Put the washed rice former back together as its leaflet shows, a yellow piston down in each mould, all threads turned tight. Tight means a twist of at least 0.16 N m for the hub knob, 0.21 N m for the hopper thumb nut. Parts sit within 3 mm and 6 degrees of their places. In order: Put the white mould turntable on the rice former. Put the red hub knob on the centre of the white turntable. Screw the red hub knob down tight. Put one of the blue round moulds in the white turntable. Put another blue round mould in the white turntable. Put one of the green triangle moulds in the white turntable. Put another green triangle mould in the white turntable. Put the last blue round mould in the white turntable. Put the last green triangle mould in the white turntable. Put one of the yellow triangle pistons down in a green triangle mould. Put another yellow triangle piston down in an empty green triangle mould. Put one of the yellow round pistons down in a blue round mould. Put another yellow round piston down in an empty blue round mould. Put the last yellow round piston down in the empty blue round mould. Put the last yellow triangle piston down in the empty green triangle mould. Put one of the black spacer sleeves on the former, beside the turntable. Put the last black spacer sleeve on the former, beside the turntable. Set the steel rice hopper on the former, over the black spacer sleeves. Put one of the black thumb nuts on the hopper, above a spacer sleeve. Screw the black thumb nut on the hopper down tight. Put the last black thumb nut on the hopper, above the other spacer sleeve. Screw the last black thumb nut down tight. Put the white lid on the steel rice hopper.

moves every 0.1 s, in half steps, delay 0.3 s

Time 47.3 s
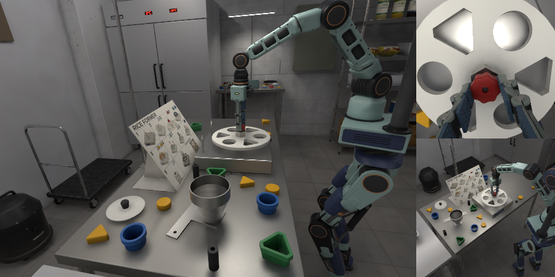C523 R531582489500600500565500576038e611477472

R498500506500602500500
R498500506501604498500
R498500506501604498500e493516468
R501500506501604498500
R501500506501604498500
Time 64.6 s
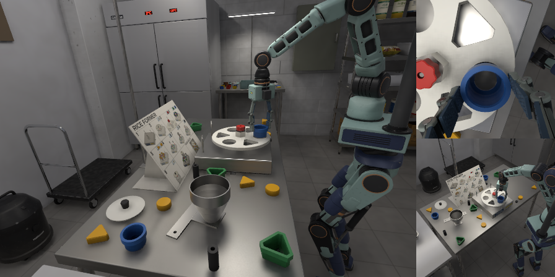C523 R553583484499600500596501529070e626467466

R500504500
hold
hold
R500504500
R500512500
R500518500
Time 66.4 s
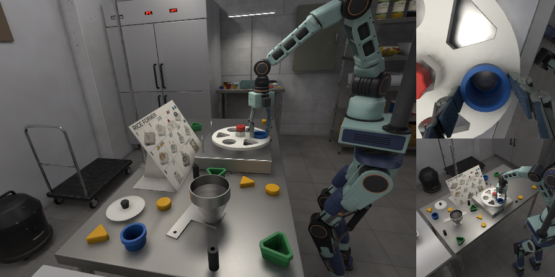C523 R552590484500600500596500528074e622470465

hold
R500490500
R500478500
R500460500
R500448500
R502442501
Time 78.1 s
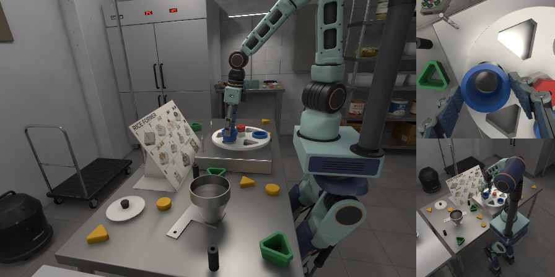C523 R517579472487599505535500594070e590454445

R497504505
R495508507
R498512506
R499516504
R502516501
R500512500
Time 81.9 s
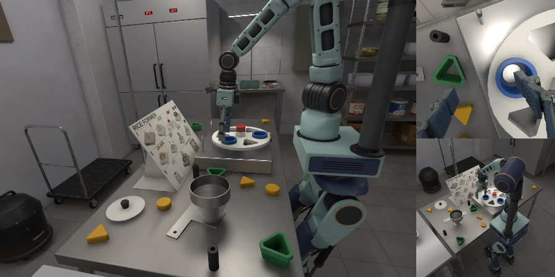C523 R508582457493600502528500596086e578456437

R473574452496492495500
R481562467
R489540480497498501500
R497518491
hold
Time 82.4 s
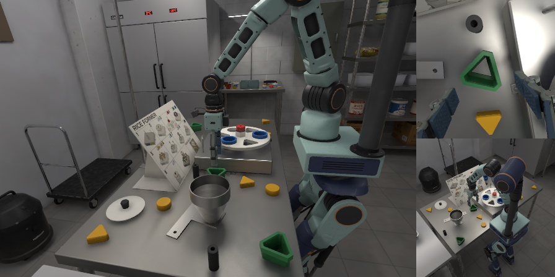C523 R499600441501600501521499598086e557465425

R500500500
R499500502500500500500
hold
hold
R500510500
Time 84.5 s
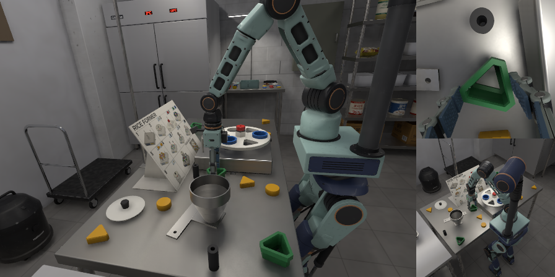C523 R498612441500600500519500598070e547471425

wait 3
R500488500
R502470501
R504444505
R506422512500502500500
R513410524500506500500
R519406535500508500500
R527408548501512498500
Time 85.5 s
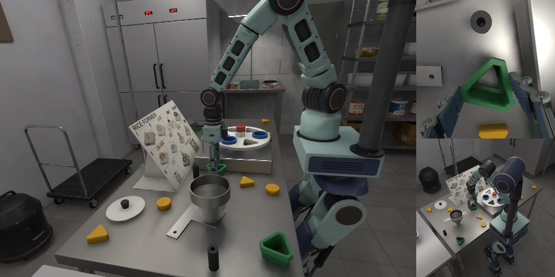C523 R499603441500600500519500598070e556465426

R534418556501514498500
R539432566501516498500
R547444576499518497500
R553456581499520497500
R558464584501520498500
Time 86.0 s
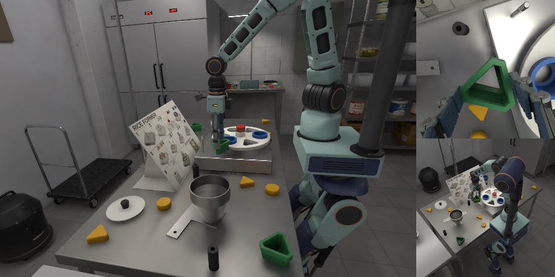C523 R506579453499600500529500596070e577456437

R560474585501520498500
R563482585501522498500
R566490584501522498500
R568496584501522498500
R566504580501522498500
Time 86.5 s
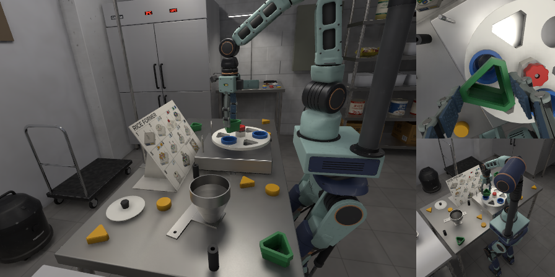C523 R521568476500600499547501588070e592454446

R564514576501522498500
R556534566501520498500
R545550551503514499500
R526548533504508498500
R515536517501506498500e445506491
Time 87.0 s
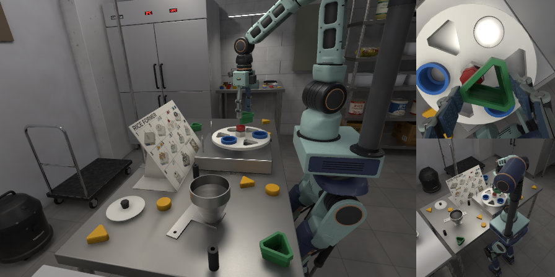C523 R540570498500600498564501576070e594454448

R507520507e464504492
hold
R500500500
hold
hold
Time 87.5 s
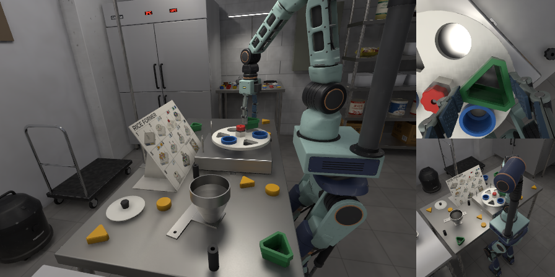C523 R545579504500600499569500572070e583455447

R501504498
R501510498
R501514498
R501516498
R500516500502500501500
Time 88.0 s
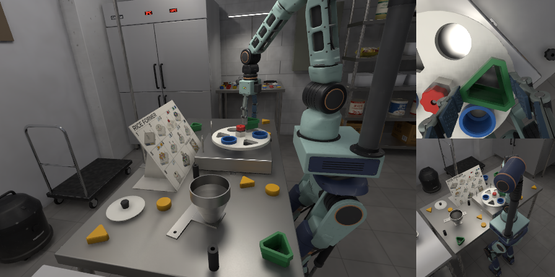C523 R545580504500600499569500572070e582455447

R500516500
R500518500
R500522500
R500522500
R500520500
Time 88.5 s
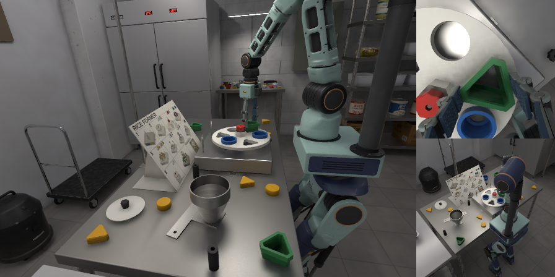C523 R545584504500600500569500572070e577456447

R500516500
R500512500
hold
hold
R500502500
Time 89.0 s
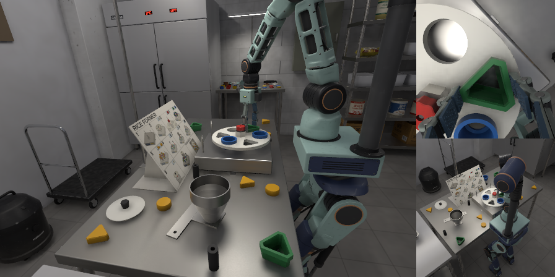C523 R545590504500600500569500572070e571458447

hold
R500502500500500500512
hold
hold
hold
hold
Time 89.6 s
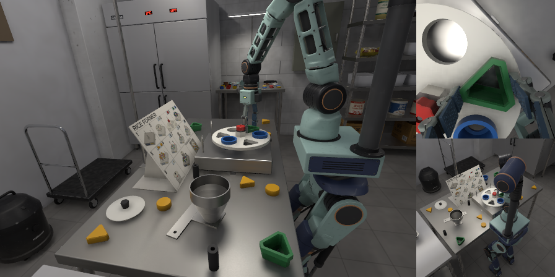C523 R545590504500600500569500572077e571458447

hold
R500488500
R500472500
R499448502
R495434507
R484444520502500501500
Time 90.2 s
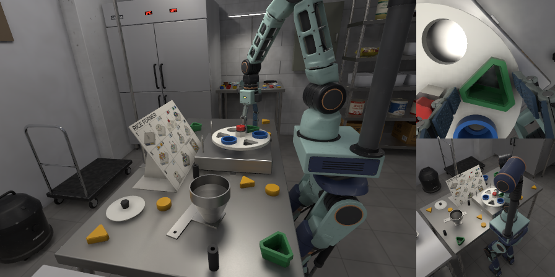C523 R545588504500600500569500572082e575457447

R468462539503500502500
R451486561505500503500
R439506577505500506503
R435518586505498506500
R434520588507498507500
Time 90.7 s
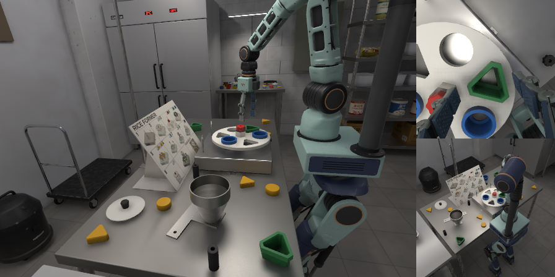C523 R539575512498600502569500572082e577456447

R432520587509500508500e421542540
R433518585509500508500e433544544
R433518585509498508500e444544549
R431520589508498510500e451548553
R431524589508500510500
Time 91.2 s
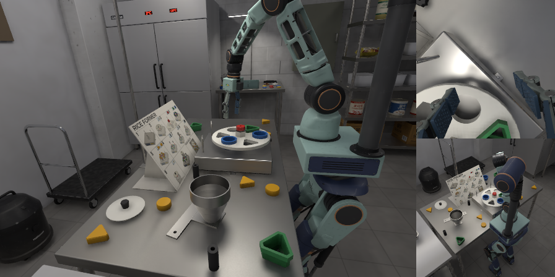C523 R523579533493600507569500573085e551468457

R433526585509500508500
R435530584509500508500
R435532584509500508500
R433532585510500510500
R433532585510498510500
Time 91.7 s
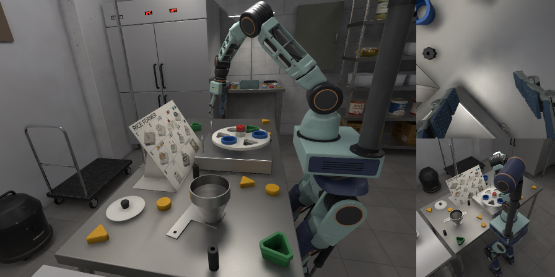C523 R504586556486598512568500574085e539483473

R435532584508498510500
R436532585508500510503
R437532583509500508500
R442528577509500508500
R456520557507500507500
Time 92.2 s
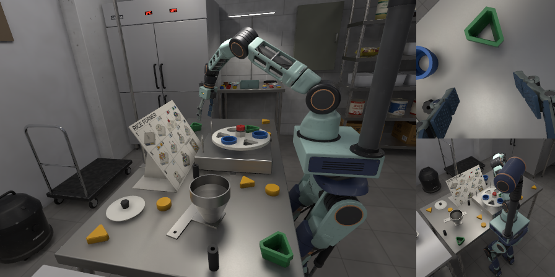C523 R487595579480596518567500574085e533503491

R471512538505500506500
R485504519
R494502508
hold
hold
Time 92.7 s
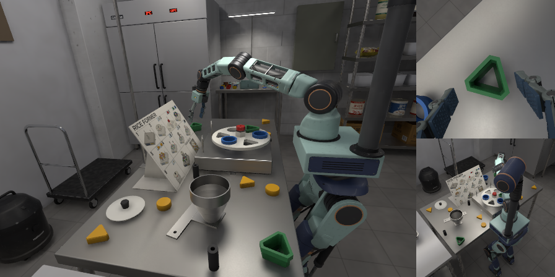C523 R475601594475594522567500575088e535521502

R498510499
R497522498500498500500
R494538498500496500500
R496544499
R497536501
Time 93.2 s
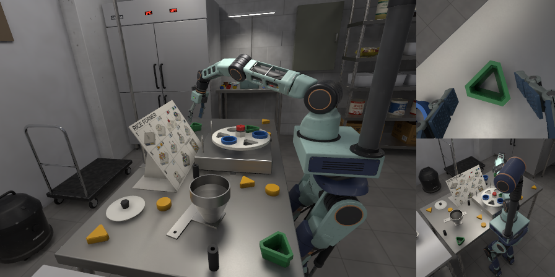C523 R475603594474594523567500575088e534522503

R500522500
R500510500
hold
hold
R500498500500500500460
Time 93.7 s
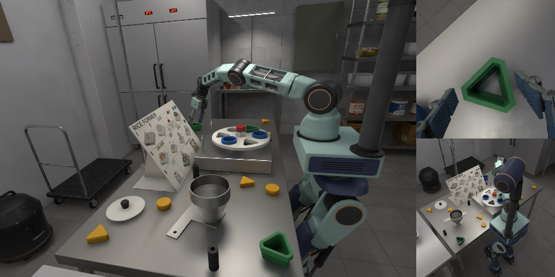C523 R474611594474594522565500576088e534526504

R500498500500500500460
R500500500500500500460
R500500500500500500460
R500500500500500500460
R500500500500500500490
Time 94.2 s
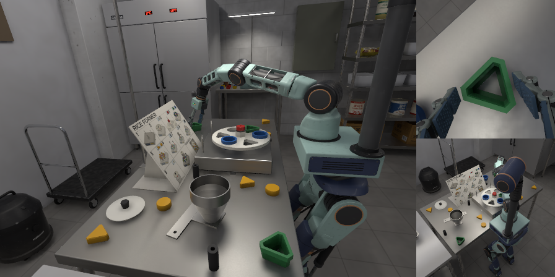C523 R474611594474594522565500576070e534526503

R500500500500500500490
R500500500500500500490
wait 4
R500488500
R502474497
R507458483e490458476
R512448465e485434455
R518442442
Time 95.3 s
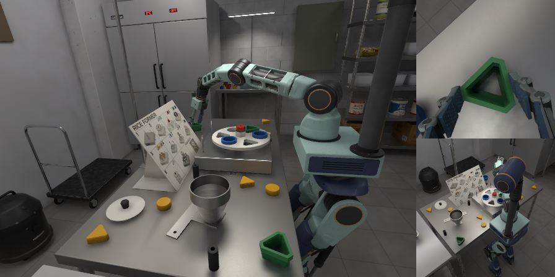C523 R474610594474594522565500576070e534524503

R526448423
R530450414
R532452412498502496500
R530454414
R529454416
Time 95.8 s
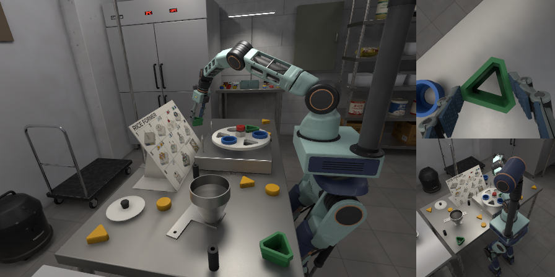C523 R479596580473593523565500576070e532499486

R530452414498500499500
R530452414498502499500
R532452415e536442427
R530452414e541446426
R529454416
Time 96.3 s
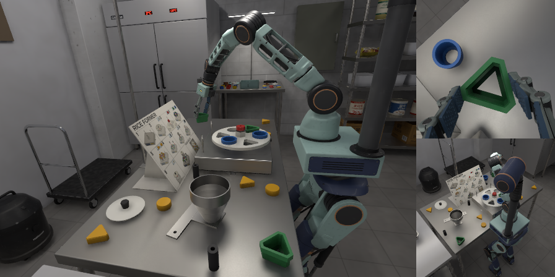C523 R487583557474594523566500575070e540478466

R529456416498502499500
R530466414
R532478408
R533490406499502497500
R533500404
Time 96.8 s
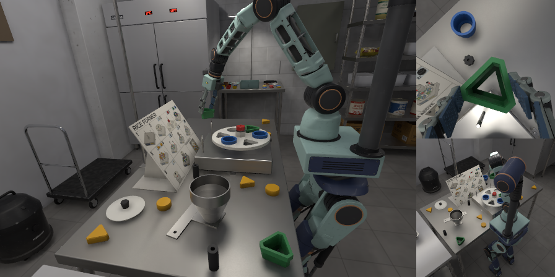C523 R495570533474594523568501574070e556464448

R532514408498502499500e566478468
R532524412
R528534417
R526538423
R520532443498502499500
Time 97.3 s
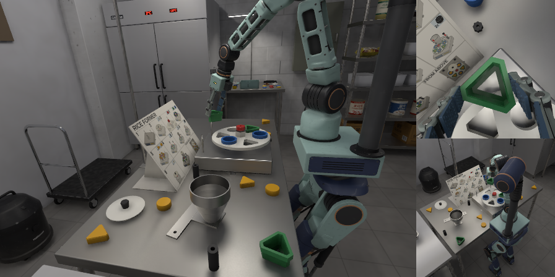C523 R505571507474594523569501573070e576456438

R512520465
R506510485
R502502494
hold
hold
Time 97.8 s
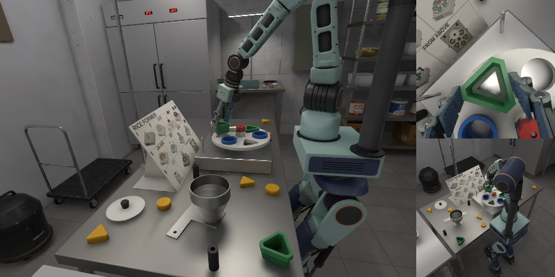C523 R510579492475594523569501572070e581455437

R499504502
R499508502
R501512503
R502514501
R500516500
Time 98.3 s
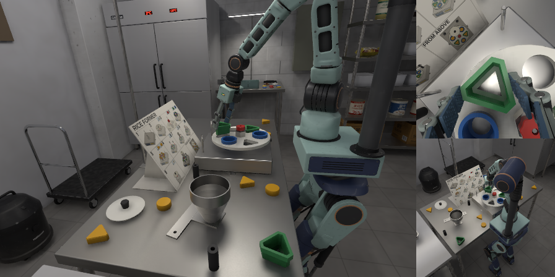C523 R510579492475594523569501572070e580456436

R500516500
R500518500
R500520500
R500520500
R500520500
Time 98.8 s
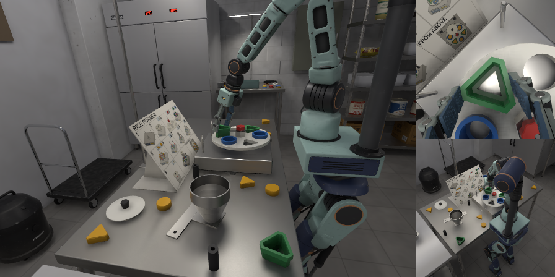C523 R510583492475594523569501572070e576457436

R500516500
R502512501
hold
hold
hold
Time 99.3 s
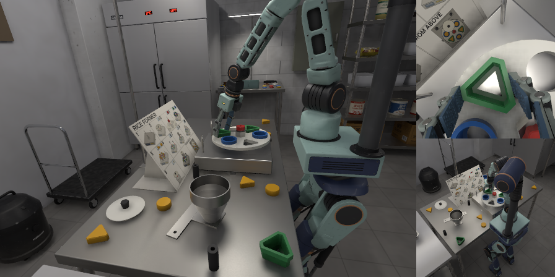C523 R510589492475594523569501572070e571458437

R500500500501500498512
hold
R498500499500500500500
hold
hold
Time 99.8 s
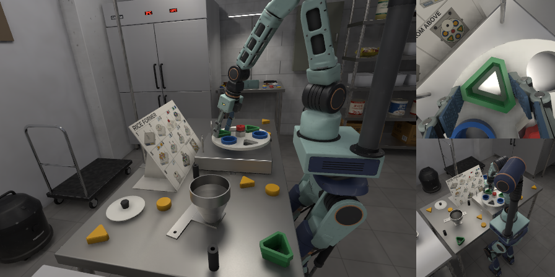C523 R510589492476594524569500572075e571458436

hold
R500488500
R500474500
R500454507
R499444519
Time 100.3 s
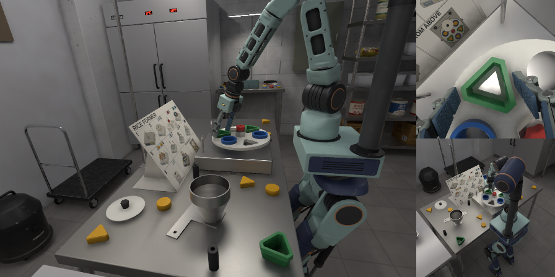C523 R510588492475594524569500572082e572458436

R496450544498498499500
R495468570
R491482591498498499500e448512512
R486490600499496497503
R480496603
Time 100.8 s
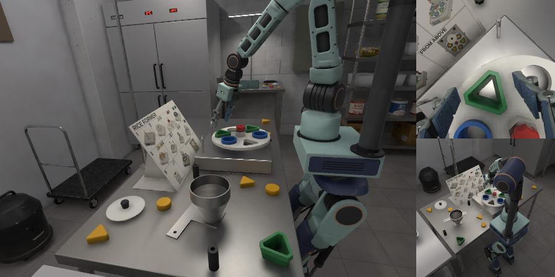C523 R509576501475594523569501573082e578456439

R475500602500498500500
R469502600500498500500
R459506598500496500500
R448518588500496500500
R442530577500496500500
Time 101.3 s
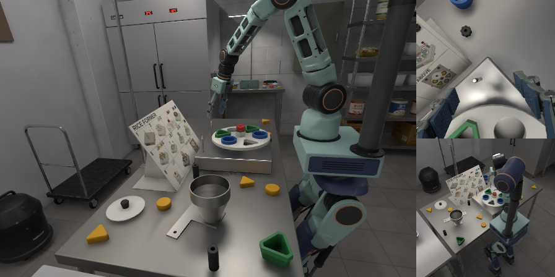C523 R503575528476595520566500575085e557463448

R436540565500498500500
R430546559501498498500e433570548
R423548551501498498500e438574544
R418548545502498501500e446576543
R414546540502498501500
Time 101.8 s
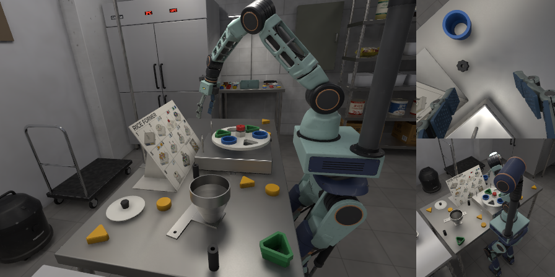C523 R485585550478596518563500577085e538480464

R410544535502496501500
R411542531
R419538529502498501500
R437528520
R458518512
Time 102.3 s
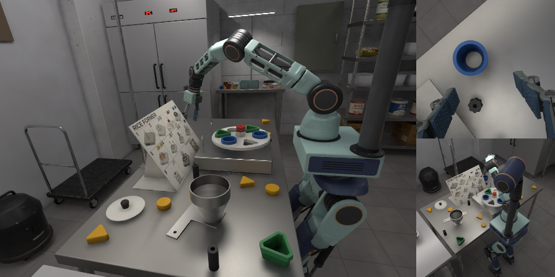C523 R464597560478596517561500579085e525503477

R479504505501500503500
R493500500
hold
hold
hold
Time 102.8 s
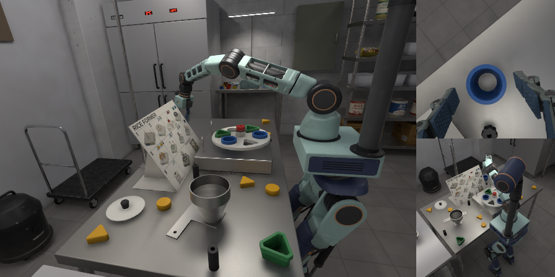C523 R454601563478596516561500579085e523515483

hold
R499498502
hold
hold
hold
R500512500
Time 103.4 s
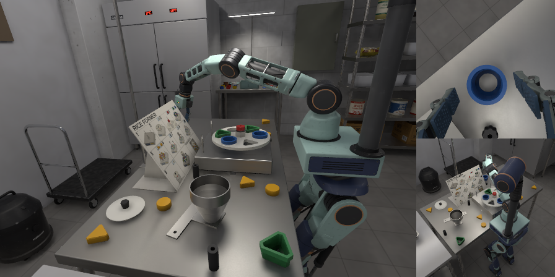C523 R454601563478596517561500579085e523515483

R498524499
R498538499
R501544498501500498500
R501536498
R498524499
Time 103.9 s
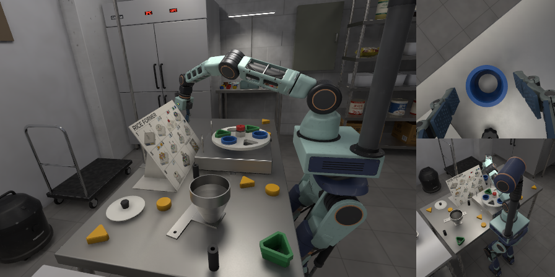C523 R454606562478596517561500579085e522517484

R500510500
hold
hold
R500500500500500500460
R500502500500500500460
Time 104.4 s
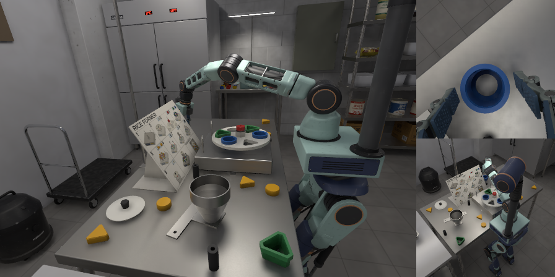C523 R454611562478596517561500579085e521519484

R500502500500500500460
R500500500500500500460
R500500500500500500490
R500500500500500500490
R500500500500500500490
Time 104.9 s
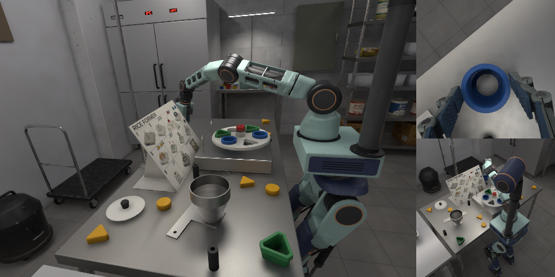C523 R454611562478596517561500579071e521519484

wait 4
R500488500
R504474498
R517460490500502500500
R534452482500504500500e504442466
R555452470498506499500e510426451
R573458461498508499500
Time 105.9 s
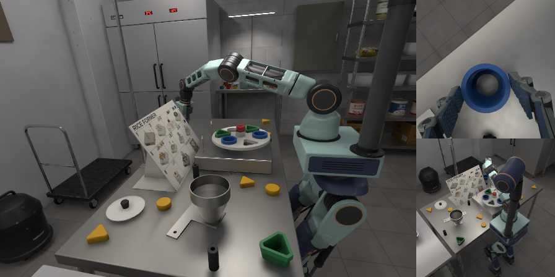C523 R455608562478596517561500579071e522515482

R584462456499510497500
R588464457499510497500
R588466457499510497500
R587466458499510497500
R586466457499510497500e544440455
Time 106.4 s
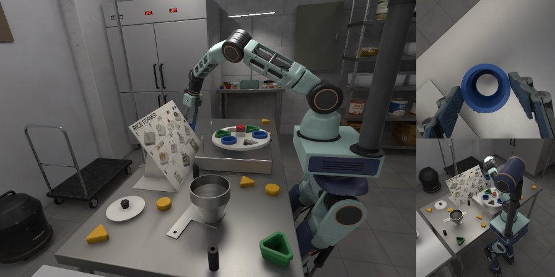C523 R473596553479596519566500575071e529492468

R587464456498510499500e546442454
R586466457498510499500
R587468456499510497500
R583468451499510497500
R579470443499512497500
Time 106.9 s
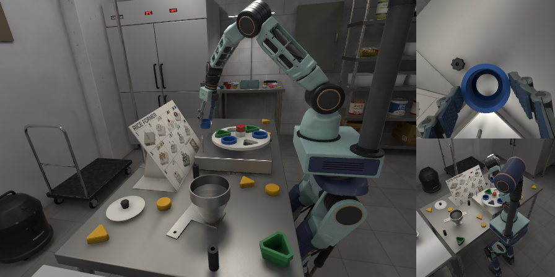C523 R496586541480596521573500568071e542473456

R572476435499512497500
R565480428499510497500
R552488424499510497500
R540496425498508499500
R525500439498506499500e560484481
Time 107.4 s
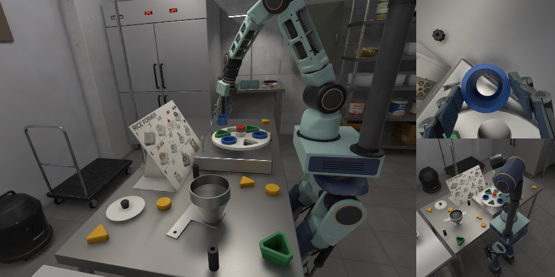C523 R518579525483596523580500560071e563460443

R513500463e537492492
R506500485499502497500e516496499
Re503500499
hold
hold
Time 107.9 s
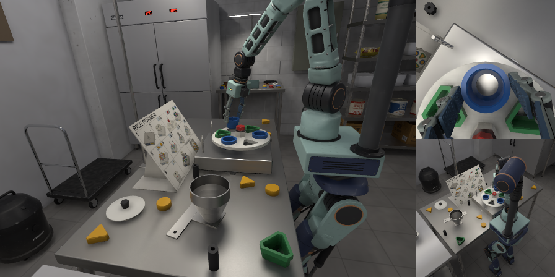C523 R526578510485596523583500556071e577456438

R500502500
R500508500
R500514500499500502500
R500516500
R500516500
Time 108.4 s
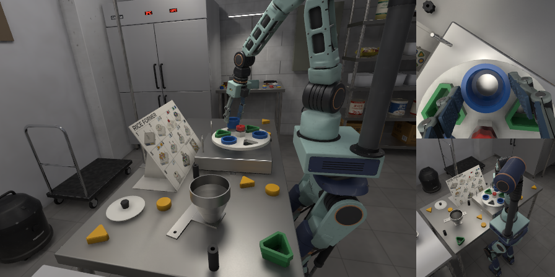C523 R526579509485596523583499556071e576456438

R500516500
R500512500
R500506500
hold
hold
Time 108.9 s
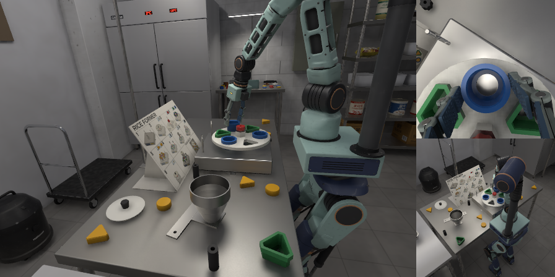C523 R526583509485596522583500556071e573457439

R500504500500508500500
R500504500500516500500
R500504500501520498500
R500500500501520498500
R500498500500512500500
